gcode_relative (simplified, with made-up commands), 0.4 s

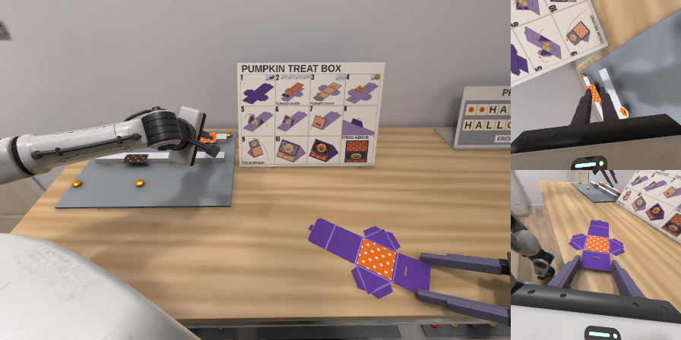R 491 -148 18, -1 85 -53, 100 1 0, 75. L 548 456 85, 70 29 -66, -66 -9 -74, 20. Base. Head 31 43. Camera 141 43 498, 63 38 -68, 52 -86 0

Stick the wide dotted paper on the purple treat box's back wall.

T1 G91 G1 X0.0 Y0.0 Z0.0 A0.0 B0.0 C0.0 S70.3
T2 G91 G1 X8.8 Y56.3 Z-6.9 A-4.6 B-7.2 C14.2 S20.0
